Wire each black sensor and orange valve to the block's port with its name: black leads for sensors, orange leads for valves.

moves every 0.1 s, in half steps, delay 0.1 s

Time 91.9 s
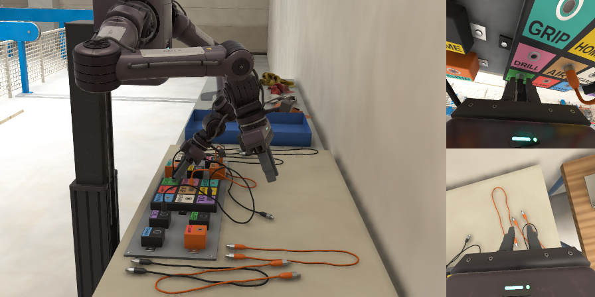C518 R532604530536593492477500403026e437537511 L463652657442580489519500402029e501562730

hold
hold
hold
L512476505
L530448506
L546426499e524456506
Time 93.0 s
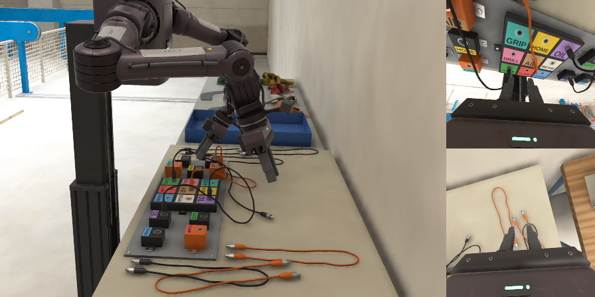C518 R532604530536593492477500403026e437537511 L489631647455587480511484402033e511547730

R494496504 L563494456463522448500
L556500460465522446500
L552504463468522444500
L550508463472524442500
L550510463476524439500
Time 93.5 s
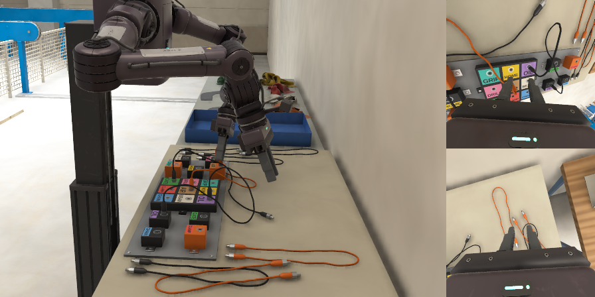C518 R532604530536593491477500403026e437537511 L503631637492592461477460411033e508546735

L546514463480522439500
L546516465484520437500
L544520467488520435500e490524499
L546528467492518434500e497532482
L548534465496516434500e492552468
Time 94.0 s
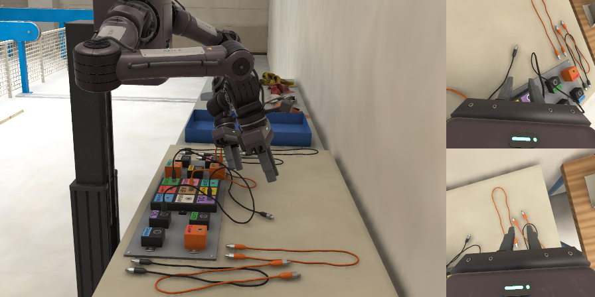C518 R531604530536593491477500403026e437537511 L518637625537575446437478426033e505552735

L546550465500512438500e495564446
L544562467503508448500
L531564476500506468500
L515556487
L504534498
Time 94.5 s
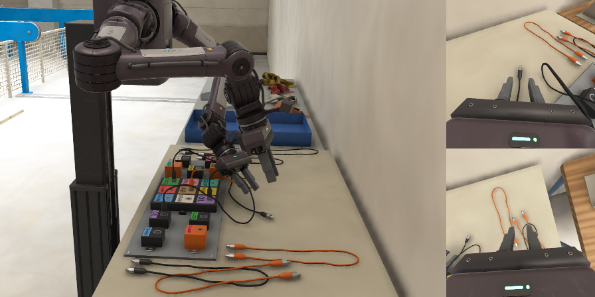C518 R532604530536593492477500403026e437537511 L527651618555561444429500430033e504566721

L498512502
hold
hold
L519506481502500498500
L538516460
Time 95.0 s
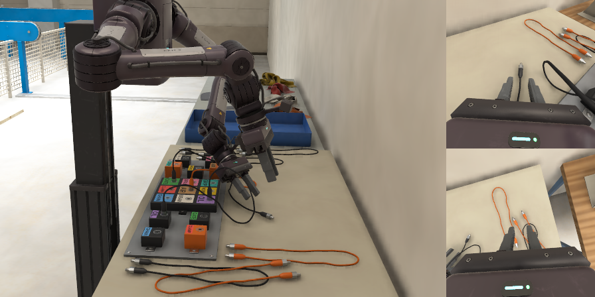C518 R531604530536593491477500403026e437537511 L528654617556561444429500430033e504567719

L539528455
L532538466
L519536481
L506530494
L500516500
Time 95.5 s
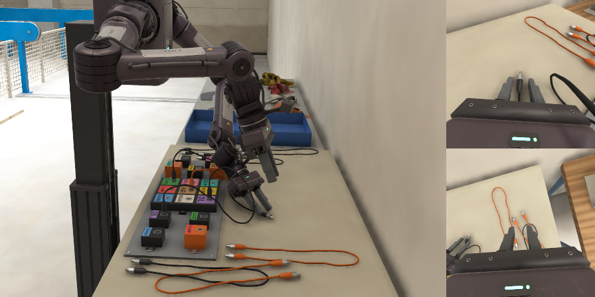C518 R532604530536593492477500403026e437537511 L536663608556561444429501430033e502572708

L498506502
hold
L498498502500500500467
hold
hold
hold
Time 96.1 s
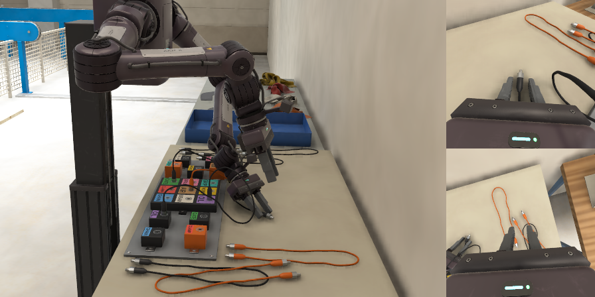C518 R532604530536593492477500403026e437537511 L536664608556561444429500430022e502573708

hold
hold
hold
hold
L498470500
L494440498500500502500
